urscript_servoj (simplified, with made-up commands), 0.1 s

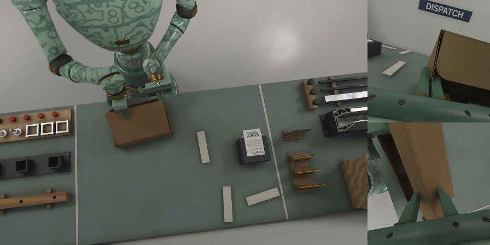R joints 32 5 -46 106 70 -144 16, 419 -34 176, 28 1 -96, 96 2 28, 39. L joints -6 13 -44 92 -83 -60 126, 413 117 115, 100 8 2, 8 -100 3, 2. Torso joints 435. Base. Camera 757 143 1160, -24 4 -97, 19 98 0
right: servoj([0.5517, 0.0794, -0.8096, 1.8585, 1.2274, -2.5146, 0.2832])
right: rq_move(165)
left: servoj([-0.1042, 0.2318, -0.7736, 1.6122, -1.4542, -1.0438, 2.1958])
left: rq_move(250)
set_torso([0.435])
set_base([0.000, 0.000, 0.0000])

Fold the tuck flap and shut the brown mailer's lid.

right: servoj([0.5492, 0.0864, -0.8088, 1.8528, 1.2183, -2.4949, 0.2761])
right: rq_move(170)
left: servoj([-0.1010, 0.2377, -0.7778, 1.6127, -1.4621, -1.0415, 2.2072])
left: rq_move(205)
set_base([0.000, 0.000, -0.0003])
